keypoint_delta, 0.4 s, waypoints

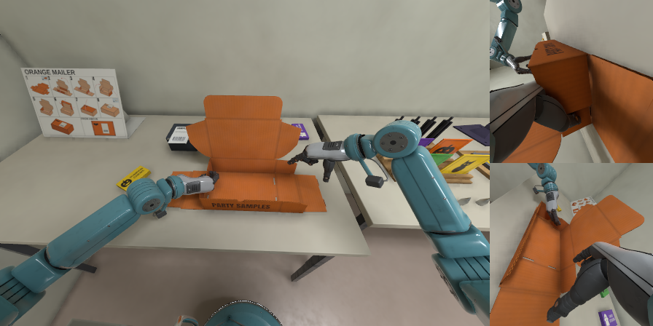R 195 386 331, -7 98 16, -86 -14 49, 72, tips 15 -12 123, 15 106 124, 6 44 75. L -129 462 369, 6 51 86, -100 1 7, 0, tips 15 -39 124, 20 -51 125, 5 -52 126. Base. Head 5 47. Camera 502, 0 73 68, 100 0 0

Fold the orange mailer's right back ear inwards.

R538539525472499509510499494t500512501i500483499m500500499 L499514497499492505499493505t502480492i499514494m500506497 B500500500
